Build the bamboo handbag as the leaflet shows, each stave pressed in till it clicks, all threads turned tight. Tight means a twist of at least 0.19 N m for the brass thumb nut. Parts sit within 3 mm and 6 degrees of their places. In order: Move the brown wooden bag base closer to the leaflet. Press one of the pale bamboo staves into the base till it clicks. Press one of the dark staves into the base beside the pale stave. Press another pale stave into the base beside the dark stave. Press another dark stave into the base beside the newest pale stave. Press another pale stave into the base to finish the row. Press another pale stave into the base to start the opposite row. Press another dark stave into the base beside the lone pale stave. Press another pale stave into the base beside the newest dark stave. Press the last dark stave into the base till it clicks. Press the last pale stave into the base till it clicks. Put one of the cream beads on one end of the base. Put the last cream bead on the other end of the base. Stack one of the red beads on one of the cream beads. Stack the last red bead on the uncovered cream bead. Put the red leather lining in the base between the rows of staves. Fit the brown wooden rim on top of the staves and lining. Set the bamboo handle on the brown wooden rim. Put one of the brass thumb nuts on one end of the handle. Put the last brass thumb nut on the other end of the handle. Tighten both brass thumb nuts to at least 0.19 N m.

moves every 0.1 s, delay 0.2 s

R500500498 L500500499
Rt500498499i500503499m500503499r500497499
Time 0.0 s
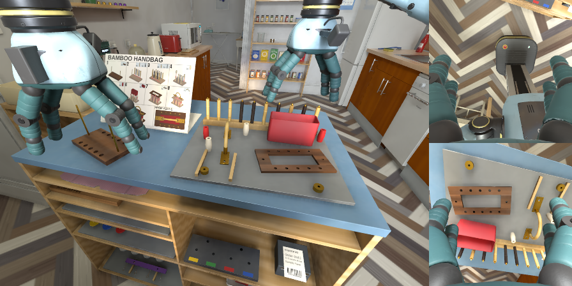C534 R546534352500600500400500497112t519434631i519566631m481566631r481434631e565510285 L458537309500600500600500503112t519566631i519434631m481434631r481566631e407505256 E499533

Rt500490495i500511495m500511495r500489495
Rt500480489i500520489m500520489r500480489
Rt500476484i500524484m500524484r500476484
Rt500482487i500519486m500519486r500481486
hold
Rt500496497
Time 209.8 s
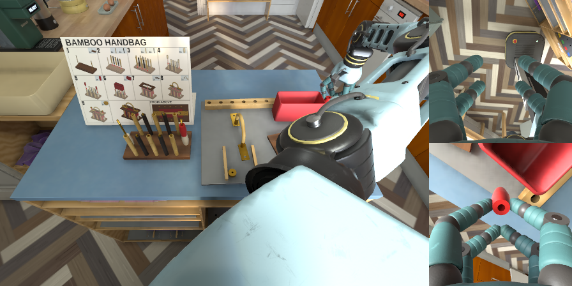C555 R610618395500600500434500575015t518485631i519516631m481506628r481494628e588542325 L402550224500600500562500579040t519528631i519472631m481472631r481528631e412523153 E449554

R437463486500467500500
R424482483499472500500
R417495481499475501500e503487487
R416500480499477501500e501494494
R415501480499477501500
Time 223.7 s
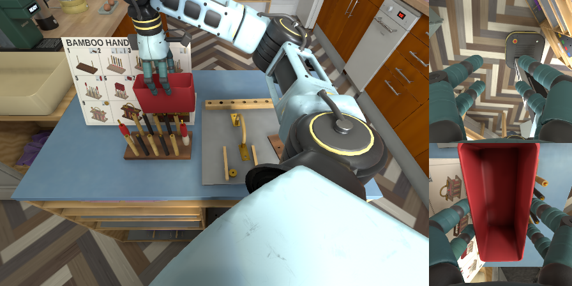C555 R465583363501600500503500400062t518460631i519539631m481539631r481461631e536553351 L403550224500600500562500578040t519528631i519472631m481472631r481528631e412523153 E449554

R490509498
hold
hold
hold
hold
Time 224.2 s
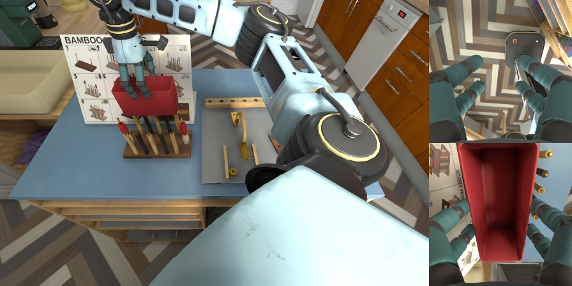C555 R452584361500600501503501400062t518460631i519539631m481539631r481461631e525547350 L403548224500600500562500579040t519528631i519472631m481472631r481528631e413522153 E449554

R501500499
hold
R502500495
R502500489
R502501482
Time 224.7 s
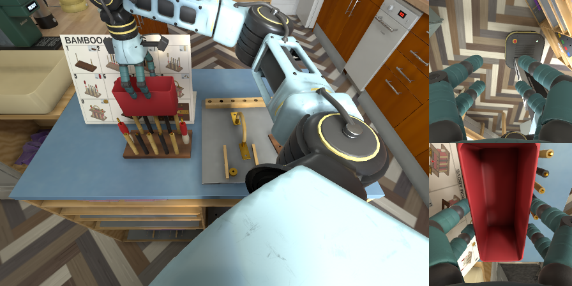C554 R452584361500600501503501400062t518460631i519539631m481539631r481461631e526548350 L403548224500600500562500579040t519528631i519472631m481472631r481528631e413522153 E449554

R501501479499501500500
R501502478
R501502478499501500500
R502502482
R502502489
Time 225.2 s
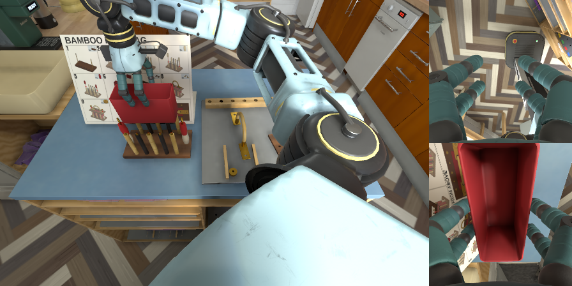C554 R452585353500600500502500400062t518460631i519539631m481539631r481461631e526548351 L403548224500600500562500579040t519528631i519472631m481472631r481528631e413522153 E449554

R501503496
R501506499
R501509500
R501511499
R501510499
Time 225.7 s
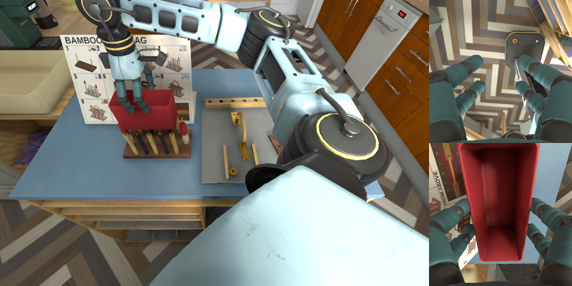C554 R452587350500600500502500400062t518460631i519539631m481539631r481461631e527549351 L403548224500600500562500579040t519528631i519472631m481472631r481528631e413522153 E449554

hold
hold
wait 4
R502499500
hold
hold
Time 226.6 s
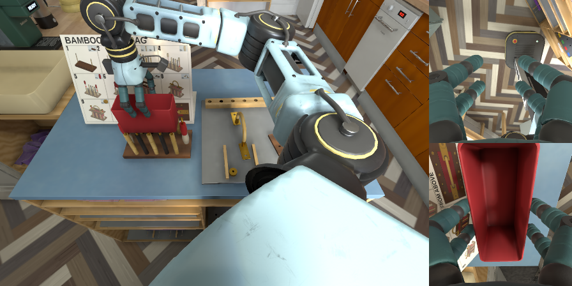C554 R452590350500600500502500400062t518460631i519539631m481539631r481461631e527550351 L403548224500600500562500579040t519528631i519472631m481472631r481528631e413522153 E449554

hold
R501507499
R501516499
R501526499
R501531499
R501533500
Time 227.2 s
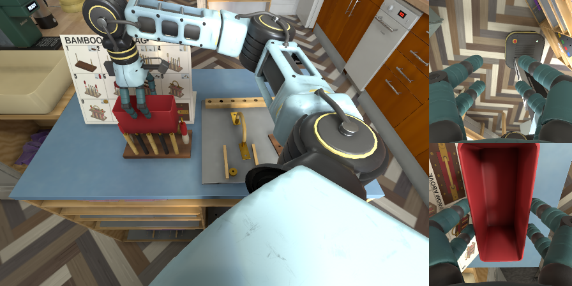C554 R452592350500600500502500400062t518460631i519539631m481539631r481461631e528551351 L403548224500600500562500579040t519528631i519472631m481472631r481528631e413522153 E449554

R501534499
R501532499
R501528499
R501521499
R501514499
